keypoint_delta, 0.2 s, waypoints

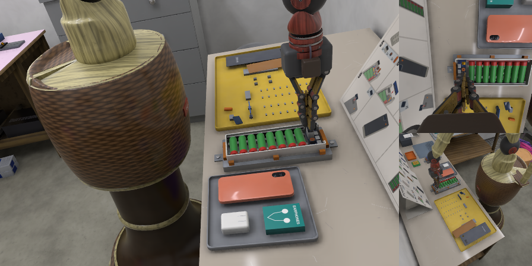R 152 482 665, 0 100 0, -100 0 -1, 0. Camera 1314, -11 58 81, 98 19 0

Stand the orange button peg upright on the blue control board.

R482486520516501510485500490
